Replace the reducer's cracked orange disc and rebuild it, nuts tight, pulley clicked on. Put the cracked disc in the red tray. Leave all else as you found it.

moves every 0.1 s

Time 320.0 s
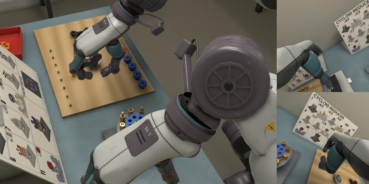C546 R472656414492600498407492465008t524538633i526578635m509554593e496568531 L497624314500600500593500538119t522514652i530370654m506370654e608626274

R470518540498467500500e528539581
R473517536498470500500e527535563
R476515531498474500500e524526547
R479514528498477500500e520523535
R479513527498478500500e517525530
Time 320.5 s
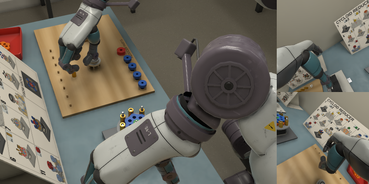C546 R460663431494600493435491425008t524538633i526578635m509554593e508583561 L497624314501600500593500538119t522514652i530370654m506370654e608626274

R480515526499479500500e512531524
R481516525499479500500e509534520
R482517523499480500500e506531514
R487518516499487500500e503527509
R494520507499494499500e499521503
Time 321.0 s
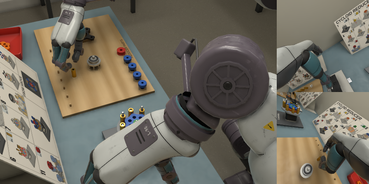C546 R452671441495599490460489409008t524538633i526578635m509554593e513599571 L497624314501600500593500538119t522514652i530370654m506370654e608626274

R499515502e499512501
hold
R500501500
hold
hold
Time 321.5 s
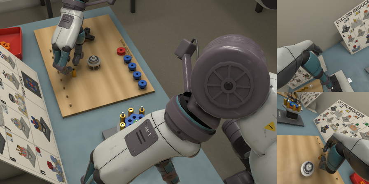C546 R452675442496599490461489408008t524538633i526578635m509554593e512602571 L497624314501600500593500538119t522514652i530370654m506370654e608626274

R499507499
R499513499
R499515499
R499511499500500501500
R500506500
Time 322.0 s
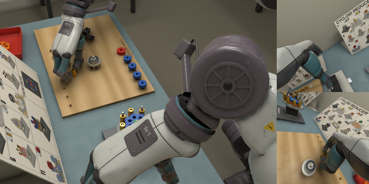C546 R451680441496599490462489408008t524538633i526578635m509554593e511603570 L497624314501600500593499538119t522514652i530370654m506370654e608626274

hold
hold
Rt500502500i500499500
Rt500505500i500496500
hold
Rt500504500i500496500
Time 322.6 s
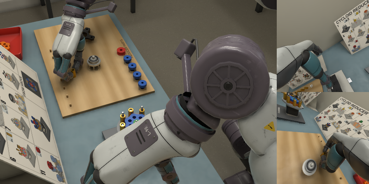C546 R451680441496599490462489408002t524542633i527575635m509554593e511603570 L497624314501600500593500538119t522514652i530370654m506370654e608626274

Ri501496500
Rt500503500i501496500
Rt500499500i500500499
Rt500501498i500499498m500500498
Rt500503497i500497498m500499496
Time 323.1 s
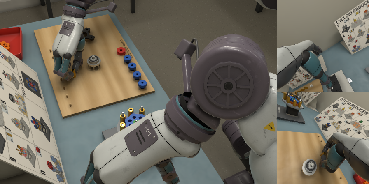C546 R451680441496599490462489408000t524543633i527573634m509554592e511603570 L497624314501600500593500538119t522514652i530370654m506370654e608626274

Rt501504498i501496499
Rt501504499i501496499m500500496
Rt501504499i501496499m500500496
Rm500500496
Rt500505498i500495498m500500496
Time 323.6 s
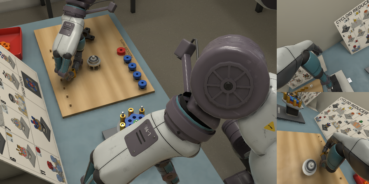C546 R451680441496599490462489408000t524544633i528572635m509554586e511603570 L497624314501600500593500538119t522514652i530370654m506370654e608626274

Rm500500496
Rt501505498m500500496
hold
Rm500501497
R500496500
